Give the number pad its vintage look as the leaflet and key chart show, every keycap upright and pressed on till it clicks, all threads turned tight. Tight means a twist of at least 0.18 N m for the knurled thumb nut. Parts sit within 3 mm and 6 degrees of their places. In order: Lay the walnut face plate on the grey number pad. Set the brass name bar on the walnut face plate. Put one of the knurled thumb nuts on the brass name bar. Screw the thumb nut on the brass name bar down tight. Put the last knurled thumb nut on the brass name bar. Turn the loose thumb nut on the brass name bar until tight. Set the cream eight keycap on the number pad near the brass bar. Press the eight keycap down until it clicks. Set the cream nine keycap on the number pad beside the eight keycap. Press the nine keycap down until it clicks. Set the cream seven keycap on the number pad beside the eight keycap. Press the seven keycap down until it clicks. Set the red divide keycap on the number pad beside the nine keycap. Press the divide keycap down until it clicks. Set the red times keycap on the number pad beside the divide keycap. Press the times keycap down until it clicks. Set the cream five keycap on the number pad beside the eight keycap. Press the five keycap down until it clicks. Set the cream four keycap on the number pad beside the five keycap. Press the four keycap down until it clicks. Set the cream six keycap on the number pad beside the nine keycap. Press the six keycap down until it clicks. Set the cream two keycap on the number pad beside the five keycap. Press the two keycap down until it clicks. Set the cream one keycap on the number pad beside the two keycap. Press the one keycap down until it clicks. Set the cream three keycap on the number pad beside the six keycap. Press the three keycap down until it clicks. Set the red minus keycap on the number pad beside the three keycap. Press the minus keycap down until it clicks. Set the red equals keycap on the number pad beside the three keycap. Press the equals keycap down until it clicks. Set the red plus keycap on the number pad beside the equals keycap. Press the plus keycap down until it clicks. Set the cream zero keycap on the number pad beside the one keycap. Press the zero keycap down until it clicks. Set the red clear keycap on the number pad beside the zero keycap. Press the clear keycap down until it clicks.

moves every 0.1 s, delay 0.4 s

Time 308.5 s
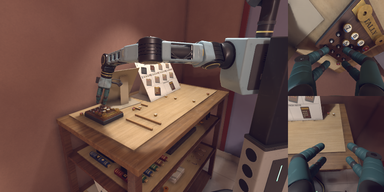C519 R653570560441561553567500575048t519468631i519532631m481532631r481468631e750521491 L443584469475597498507500400028t519522631i519478631m481478631r481521631e507515415

L549502483484558494500
L550503483483560493500
L550503482483561492500e515486479
L550503481484562492500e516487480
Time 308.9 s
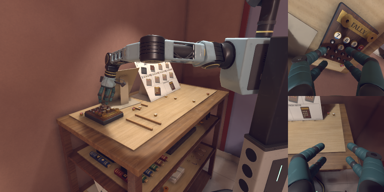C519 R653570560441561553567500575048t519468631i519532631m481532631r481468631e750521491 L449583467476597497482493402039t519528631i519472631m481472631r481528631e509513410

L551502483485562491500e516488481
L554499490485562491500e513489486
L558497501485561490500e507492493
L563496517486561489500
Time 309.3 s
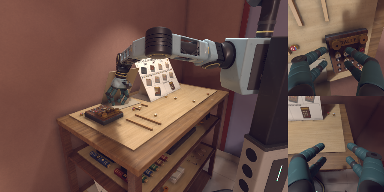C519 R653570560441561553567500575048t519468631i519532631m481532631r481468631e750521491 L466584461479598493421479442040t519528631i519472631m481471631r481528631e514507402

L568498531486561488500
L571500539486562488500
L573502541487562487500
L572503540488562486500
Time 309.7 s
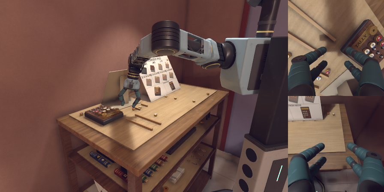C519 R653570560441561553567500575048t519468631i519532631m481532631r481468631e750521491 L483584458482598490402483510040t519528631i519472631m481471631r481528631e519503397

L572504539488562486500
L572504538489562485500
L572505537490561485500
L572505537490560484500
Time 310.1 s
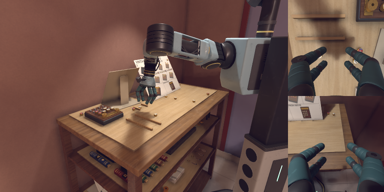C519 R654570560441561553567500575048t519468631i519532631m481532631r481468631e750521491 L505584469486598485430501572040t519528631i519472631m481471631r481528631e513506404

L571505537491560483500e499552577
L571505536491560482500e509546580
L571505536492560482500
L571505536492560481500e526528580
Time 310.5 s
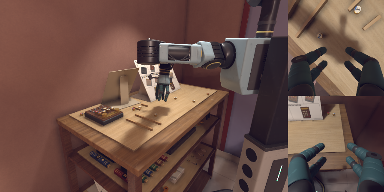C519 R653570560441561553567500575048t519468631i519532631m481532631r481468631e750521491 L529585481489597480495519598040t519528631i519472631m481471631r481528631e505519423

L571506535493560481500e531515577
L567506534494557481500e534504570
L562507531495552482500e535498561
L549507524496542484500e531498546
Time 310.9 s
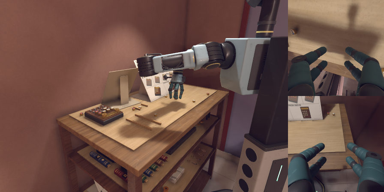C519 R653570560441561553567500575048t519468631i519532631m481532631r481468631e750521491 L549587492493597476554524581040t519528631i519472631m481471631r481528631e506535449

L536507517498531488500
L521505510499518492500
hold
hold
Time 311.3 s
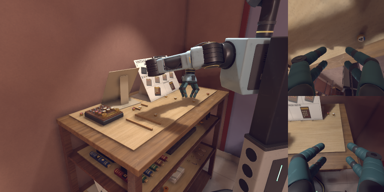C519 R654570560441561553567500574048t519468631i519532631m481532631r481468631e750521491 L574589505495596471597511520040t519528631i519472631m481471631r481528631e517539473

hold
hold
L499499499501500500500
hold
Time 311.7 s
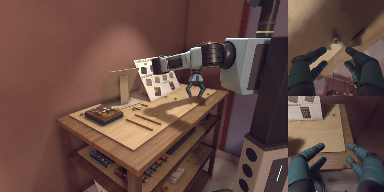C519 R654570560441561553567500575048t519468631i519532631m481532631r481468631e750521491 L584591510497595469600501492040t519528631i519472631m481471631r481528631e524539481

L499504499t500495500i500504500m500505500r500496500
L498514500
L498521500
L499523500t500495500i500504500m500505500r500496500
L499518499t500496500i500504500m500505500r500496500
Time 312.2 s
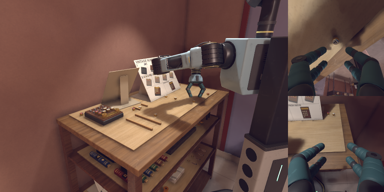C519 R654570560441561553567500575048t519468631i519532631m481532631r481468631e750521491 L584591510497595470600500491040t519528631i519472631m481471631r481528631e523539481

L500511499t500496500r500496500
L500505499t500496500i500504500m500505500r500496500
Lt500496500i500504500m500504500r500496500
Lt500496500m500504500r500496500
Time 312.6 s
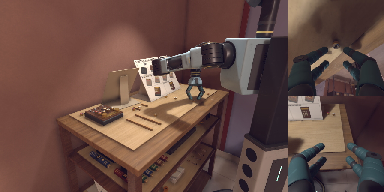C519 R654570560441561553567500575048t519468631i519532631m481532631r481468631e750521491 L584595510497595470600500491032t519523631i519475631m481476631r481525631e524541481

Lt500496500i500504500m500504500r500496500
Lt500496500m500504500r500496500
Lt500495500i500504500m500504500r500496500
Lt500501500i500499500m500504500r500499500
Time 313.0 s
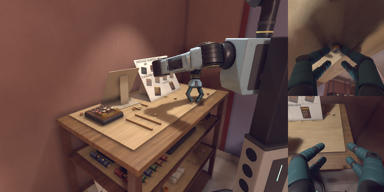C519 R654570560441561553567500575048t519468631i519532631m481532631r481468631e750521491 L584599510497595470600500491022t519518631i519480631m481482631r481520631e524542480

Lm500504500r500502501
Lm500504500
Lm500504500
Lm500504500
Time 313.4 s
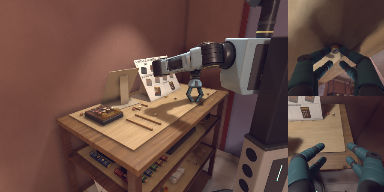C519 R654570560441561553567500575048t519468631i519532631m481532631r481468631e750521491 L584599510497595470600500491016t519514631i519482631m481486631r481516631e524542480

Lm500504500r500501500
Lt500497499i500504499m500503498r500494498
Lt500492497i500512496m500510495r500487495
Lt500495500i500504500m500503500r500495500
Lt500501501i500498501r500498501
